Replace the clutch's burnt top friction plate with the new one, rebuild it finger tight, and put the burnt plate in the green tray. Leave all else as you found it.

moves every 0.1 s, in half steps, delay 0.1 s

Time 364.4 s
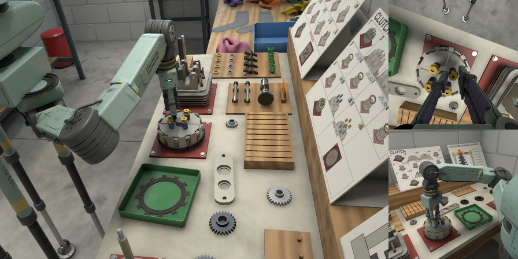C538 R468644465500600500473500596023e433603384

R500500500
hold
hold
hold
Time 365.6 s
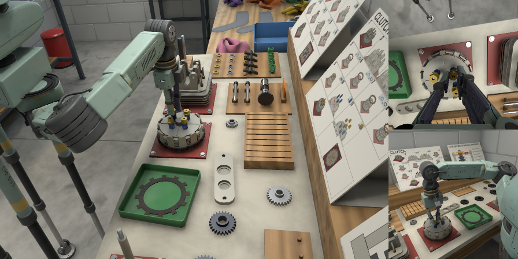C538 R468644465500600500538500592016e429596384

R500500502502620500500e502506499
R500500502500620500500e500498500
R500500502500620500500e500500500
R500500502500620500500e498498500
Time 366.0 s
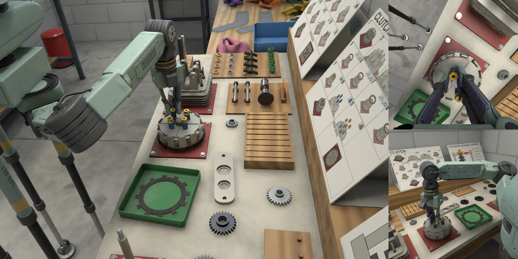C538 R468644465500600500598500520016e429596384

R500500502500618500500e498498500
R501500502500620500500e502504499
R502500500500620500500e502506499
R502500500500618498500e498498500
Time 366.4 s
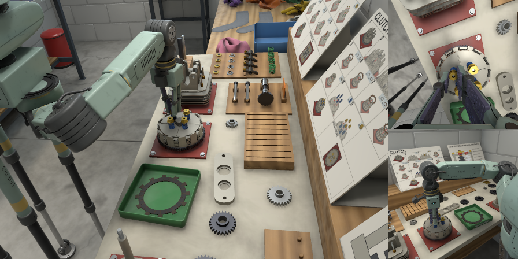C538 R468644465500600500585500447016e429596384

R502500500500622498500e502502500
R502500500500620500500e498496500
R500500500500618500500e498494501
R500500500500618500500e502502500
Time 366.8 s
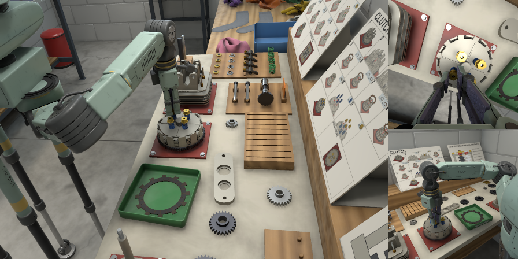C538 R468644465500600500504500400016e429595384

R500500500500620500500e504504501
R500500500500618500500e500498502
R500500500500616500500e502502500
R500500500500620500500e493486502
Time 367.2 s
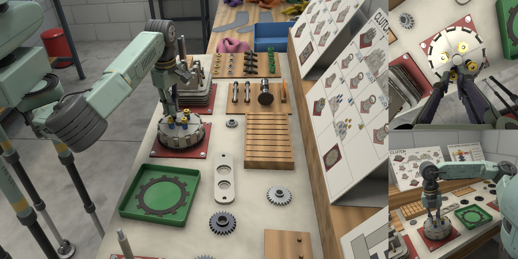C538 R468644465500600500433500426016e429595384

R500500500500620500500e491484502
R500500500500608500500e491484504
R498500500500568500500
hold
